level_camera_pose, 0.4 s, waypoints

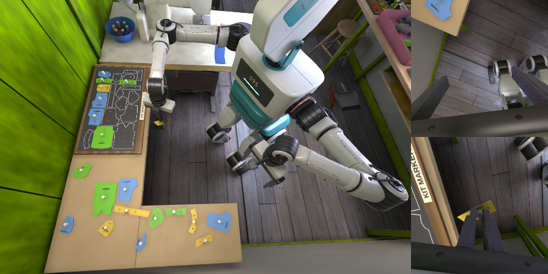R -137 878 474, 0 100 -1, 95 0 -31, 12. L 269 759 196, 0 100 0, -55 0 84, 128. Base. Camera 958, 8 91 40, 100 -9 0
R466720368500600499595500469012 L567690299500600500445500584128 B500500500

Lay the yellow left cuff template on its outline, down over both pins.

R453720391500600500566500425009
